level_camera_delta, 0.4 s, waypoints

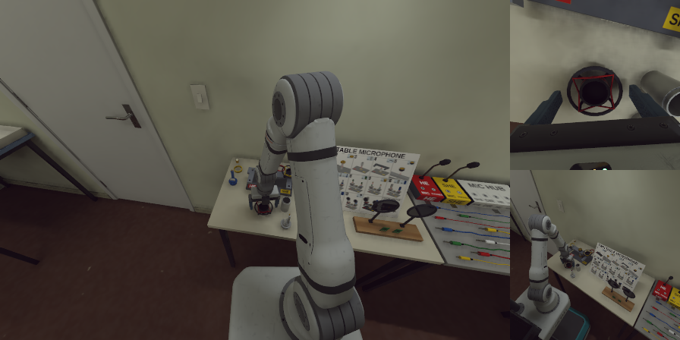R 41 698 439, 0 100 0, 99 0 10, 105. Base. Camera 739, 0 72 69, 100 0 0

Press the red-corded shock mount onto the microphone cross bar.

R500510500500501500500 B501500499
